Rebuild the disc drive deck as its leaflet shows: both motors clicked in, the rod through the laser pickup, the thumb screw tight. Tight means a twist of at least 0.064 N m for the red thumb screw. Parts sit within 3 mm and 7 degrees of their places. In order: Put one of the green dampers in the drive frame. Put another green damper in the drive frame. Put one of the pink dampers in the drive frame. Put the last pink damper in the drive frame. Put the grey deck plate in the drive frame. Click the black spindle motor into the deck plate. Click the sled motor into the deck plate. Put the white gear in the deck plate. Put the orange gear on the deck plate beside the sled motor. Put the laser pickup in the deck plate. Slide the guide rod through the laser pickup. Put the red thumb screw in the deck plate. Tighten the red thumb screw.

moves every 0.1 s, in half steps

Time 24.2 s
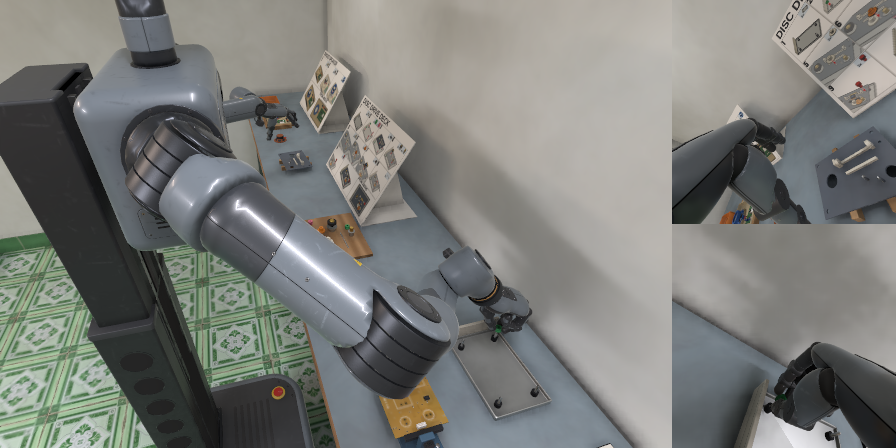C537 R585668384505600500599495512006t516535623i524557624m506558624r486543557e514582311 L443646595504592538420526446096t517513622i529394623m506393625r482393621e376599489

R500508500
R500508500
hold
hold
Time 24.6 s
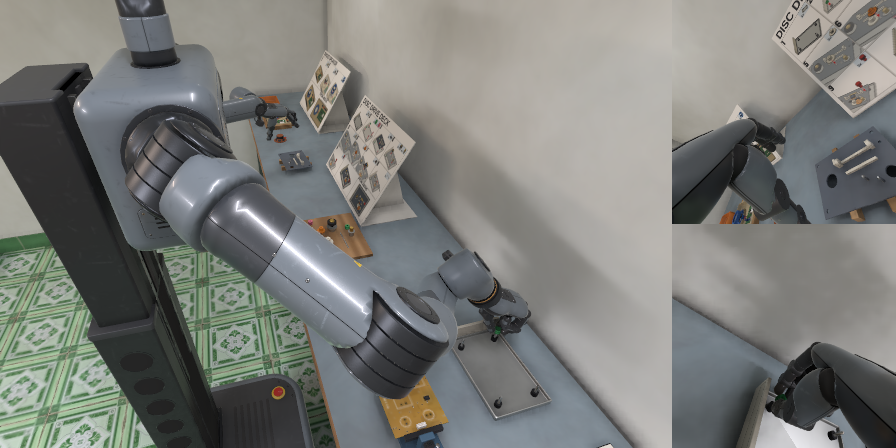C537 R585670384505600500599495512006t516535623i524557624m506558624r486543557e514583311 L443646595504592538420526446096t517513622i529394623m506393625r482393621e376599489

hold
hold
R500504500
R500510500
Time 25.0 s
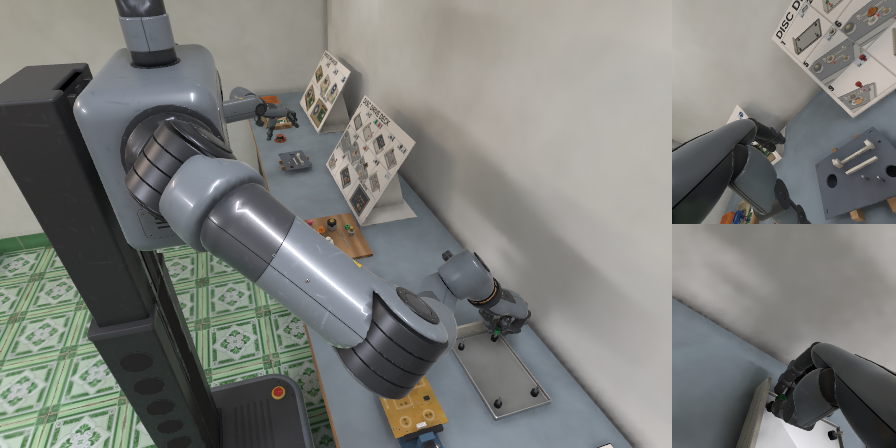C537 R585670384505600500599495512006t516535623i524557624m506558624r486543557e514583311 L443646595504592538420526446096t517513622i529394623m506393625r482393621e376599489

R500512500
R500512500
R498512499
R500510500t501506498i500498499m500498499
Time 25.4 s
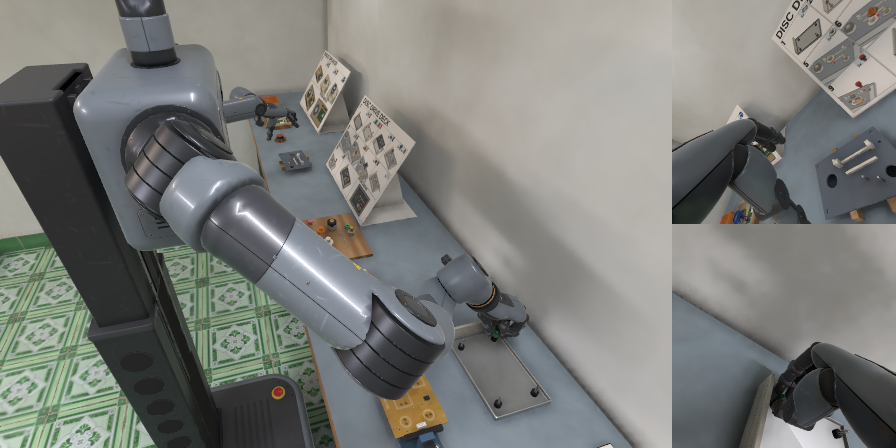C537 R585673384505600500599495512006t516535623i524557624m506559624r486543557e513585312 L443646595504592538420526446096t517513622i529394623m506393625r482393621e376599489

R500506500t500502500i500499500m500499500
R500504500t500499500i500501500m500501500
Rt500499500i500501500
Rt500498500i500502500m500502500
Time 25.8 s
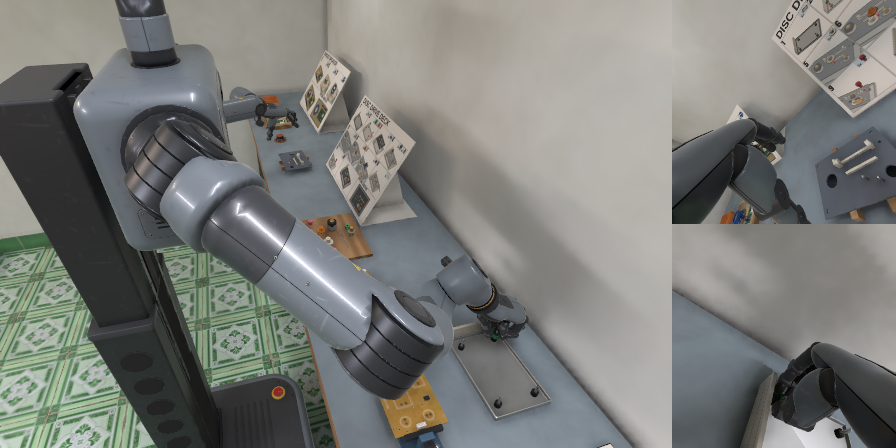C537 R585674384505600500599495512009t516533624i525559624m506560624r486543557e513585312 L443646595504592538420526446096t517513622i529394623m506393625r482393621e376599489

Rt500498500i500503500m500502500
Rt500498500m500502500
Rr500499502
Rt501499500i500501500r500499505
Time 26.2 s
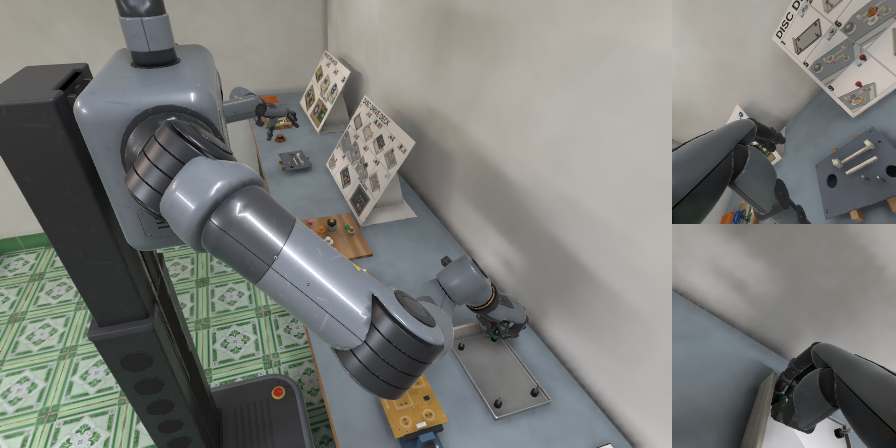C537 R585674384505600500599495512014t516531624i525561624m506562624r487542558e513585312 L443646595504592538420526446096t517513622i529394623m506393625r482393621e376599489

Ri500501500r500499505
Rr500499506
Rr500499505
Ri500501500r500499504
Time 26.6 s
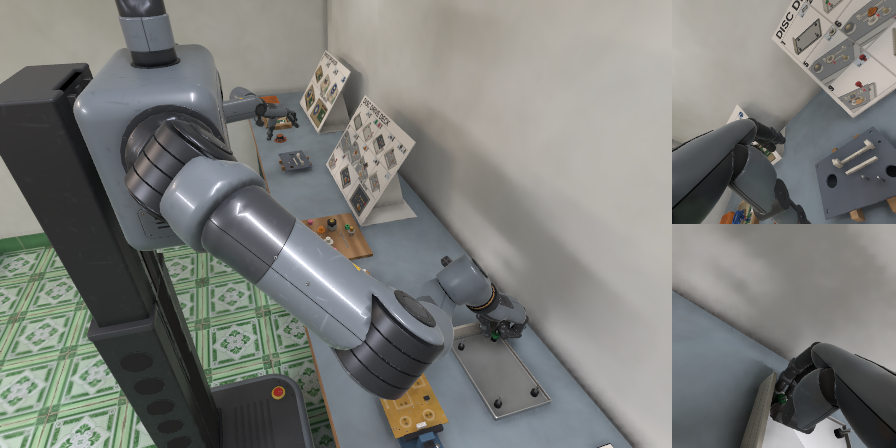C537 R585674384505600500599495512015t517531624i525562624m506562624r487541565e513585312 L443646595504592538420526446096t517513622i529394623m506393625r482393621e376599489

R500498500
R500490500
R500480500
R500470500
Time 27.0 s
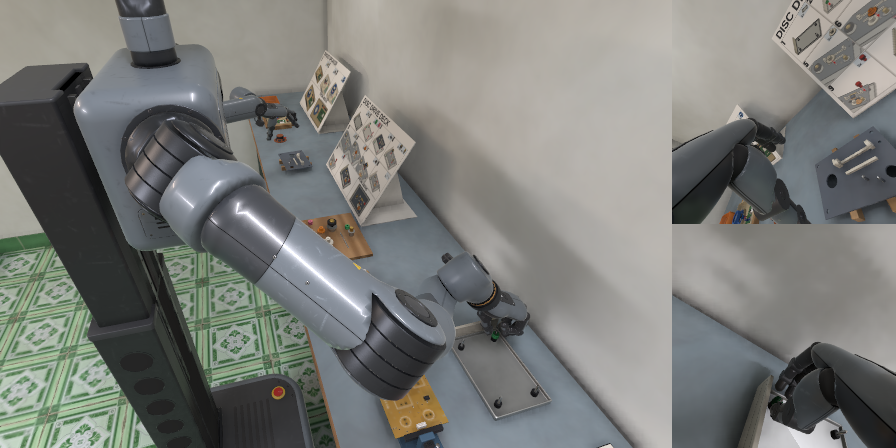C537 R585671384506600500599494512015t517531624i525563624m506562624r487540566e513584312 L443646595504592538420526446096t517513622i529394623m506393625r482393621e376599489

R498464501502500501500t500498500i500502500m500502500
R489450509506496493500
R477440522512492487500m500502500e489478467
R457446539515488484500
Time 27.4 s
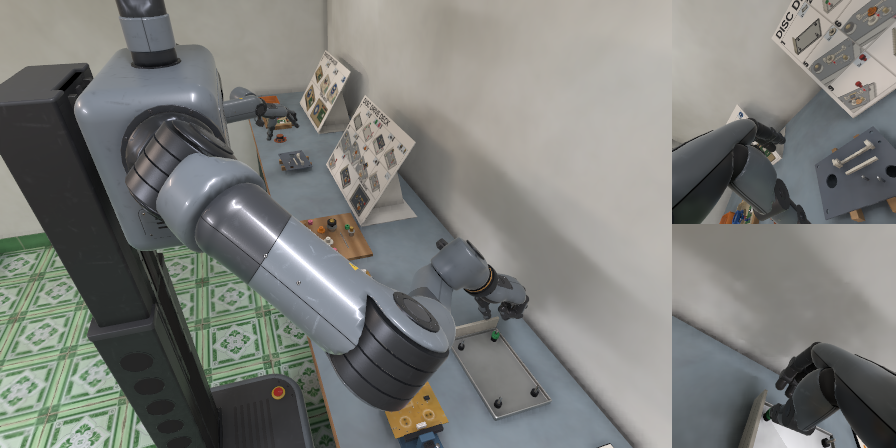C537 R582659387512599507598487515019t517529624i525565624m506564624r487540566e512580307 L444647595504592538420526446096t517513622i529394623m506393625r482393621e376599489

R439464559516486482500
R429482571516488480500
R427494578516488480500e483544509
R427502578511486483500e490542520
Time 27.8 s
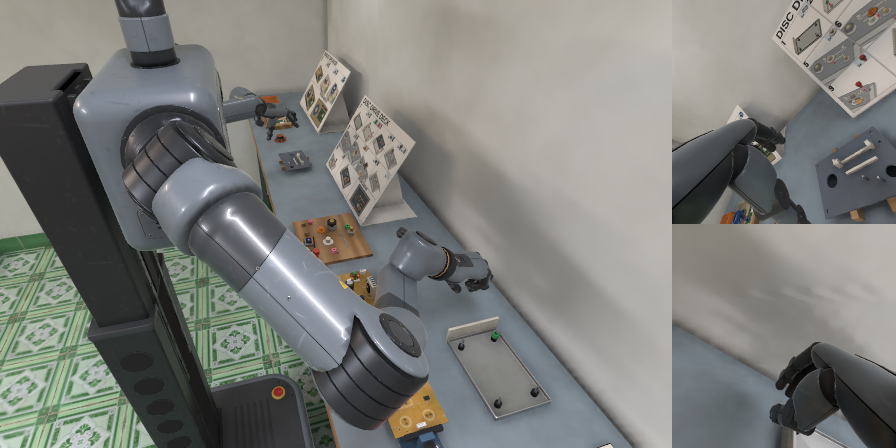C537 R567655403525595520593471522019t517529624i525565624m506565624r487540566e508586305 L443646595504592538420526446096t517513622i529394623m506393625r482393621e375599489

R427504578508486488500e494542527
R427504578502486492500e500538535
R428502579499486496500e506534543
R428502579497488497500e507532548
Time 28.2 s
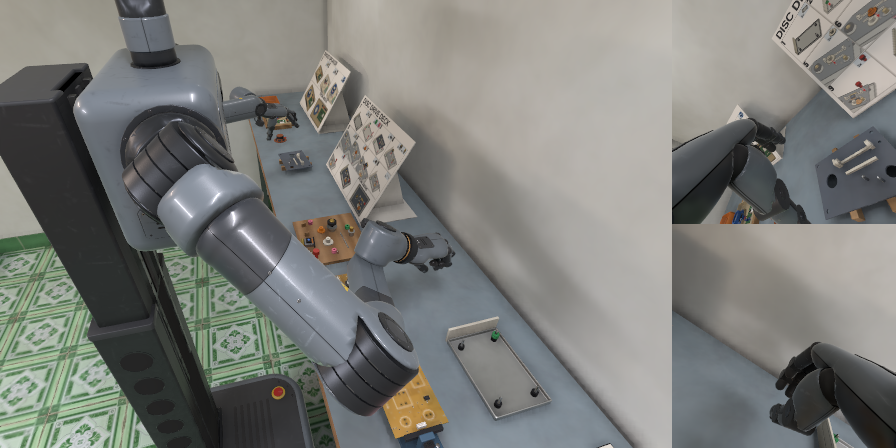C537 R552656420528593524589466531019t517529624i525565624m506565624r487540566e508594313 L443646595504592538420526446096t517513622i529394623m506393625r482393621e376599489

R429500577497488497500e505530554
R429500577497486497500e504528556
R429502577497486497500e503530559
R429502577496488499500e500530565
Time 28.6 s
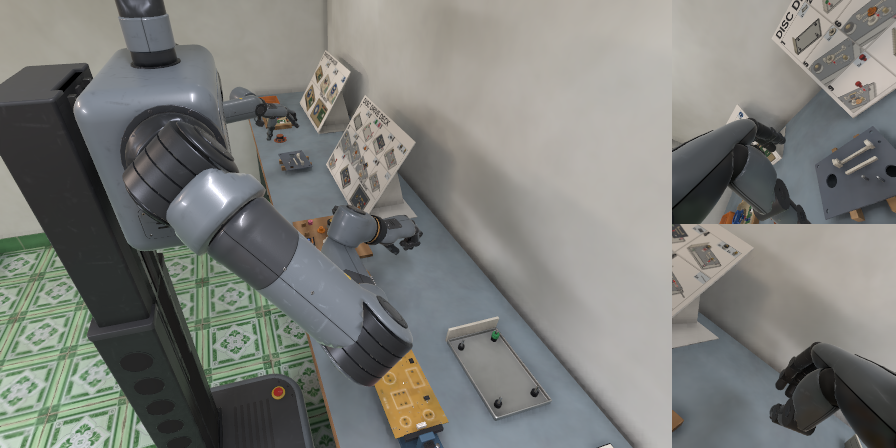C537 R536656437528593524584465540019t517529624i525565624m506565624r487540566e509601325 L443647595504592538420526446096t517513622i529394623m506393625r482393621e376599489

R428500579496488499500e498526568
R428498579497488497500e496522570
R429500577496486499500e493520573
R431500577490486505500e492514577
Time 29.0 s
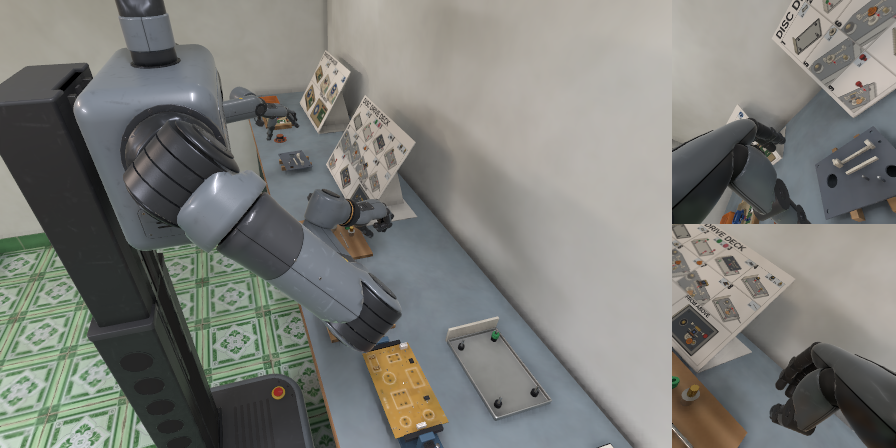C537 R521656453526594523580466549019t517529624i525565624m506565624r487540566e508606340 L443646595504592538420526446096t517513622i529394623m506393625r482393621e376599489

R432500580484486510500e491510587
R435498585483488514500e489502593
R443502585482488518500e486496596
R466514580482488518500e485490585
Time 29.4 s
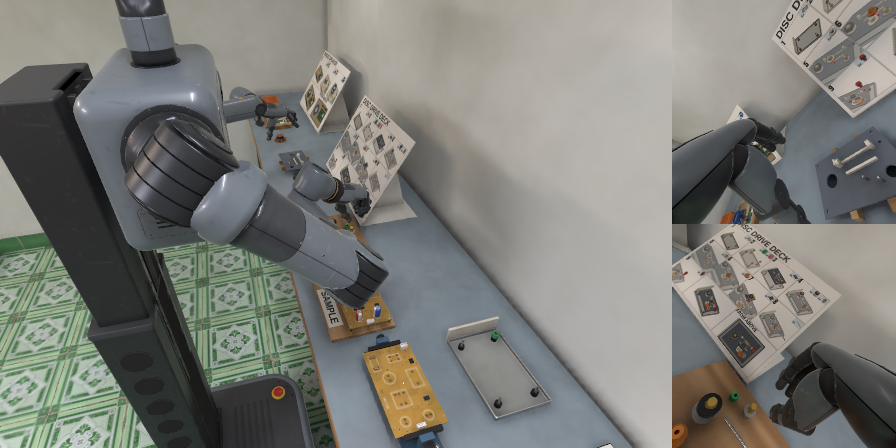C537 R508657471514598512578481560019t517529624i525565624m506565624r487540566e506607360 L443646596504592538420526446096t517513622i529394623m506393625r482393621e376599489

R488530567483488516500
R497540545485490514500
R495542524490492512500
R496528507
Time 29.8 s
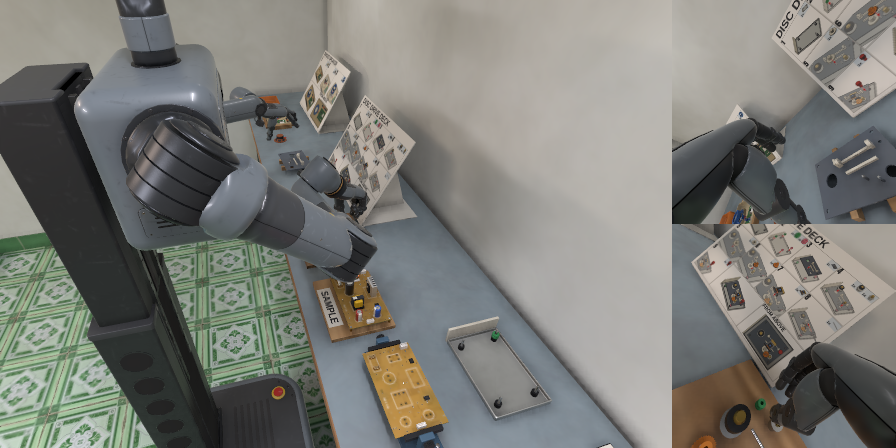C537 R506665480504600503575495566019t517529624i525565624m506565624r487540566e502605372 L443647596504592538420526446096t517513622i529394623m506393625r482393621e376599489

hold
hold
hold
hold
hold
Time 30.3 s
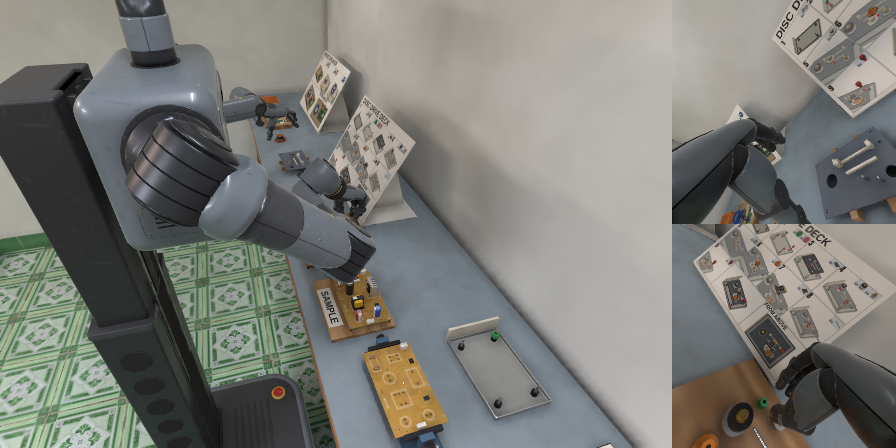C537 R506665480504600503574495567019t517529624i525565624m506565624r487540566e501605372 L443646595504592538420526446096t517513622i529394623m506393625r482393621e376599489

R495522509
R489542516e491496522
R490544512502498501500e501486523
R499532504e509484513
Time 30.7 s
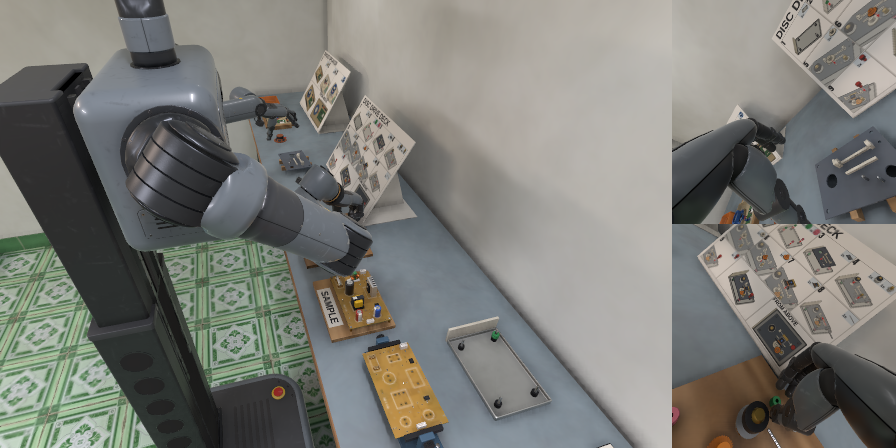C537 R504672482504600504574494567019t517529624i525565624m506565624r487540566e500604376 L443646595504592538420526446096t517513622i529394623m506393625r482393621e375599489

R500518500e504490507
Re501496502
Rt500506500i500496500m500495500
Rt500505500
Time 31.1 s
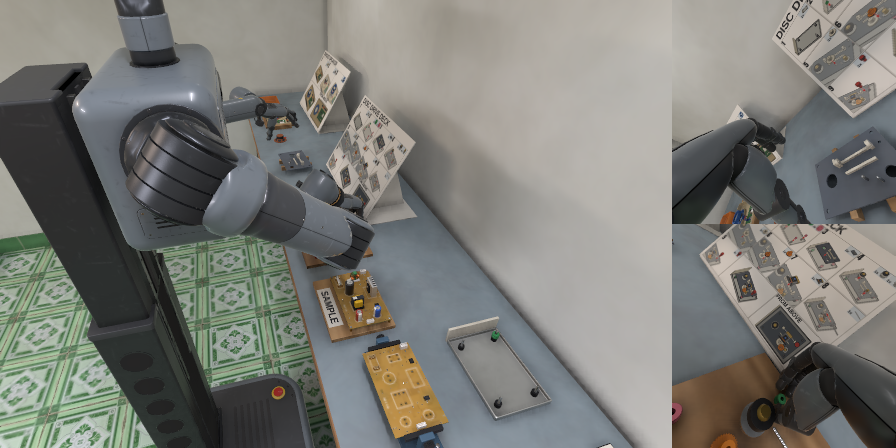C537 R504674482504600504574494567017t516530624i525564624m506564625r487540566e501603377 L443646595504592538420526446096t517513622i529394623m506393625r482393621e376599489

Rt500506500i500496500m500495500
Rt501507500i500496500m500495500
Ri500496500m500495500
Rt501502499i500496500m500499500
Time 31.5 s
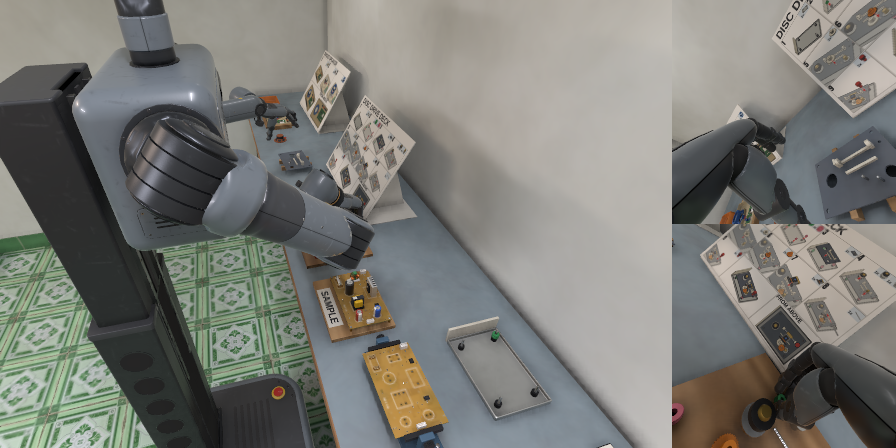C537 R504674482504600504574494567008t516533625i525559625m506558625r487540566e501603377 L443646595504592538420526446096t517513622i529394623m506393625r482393621e376599489

Ri500495500m500501499
Rt501508498i500499500m500497499
Rt501512497i500499499m500495498r500500498
Rt502516496i500497498m500493498r500500497
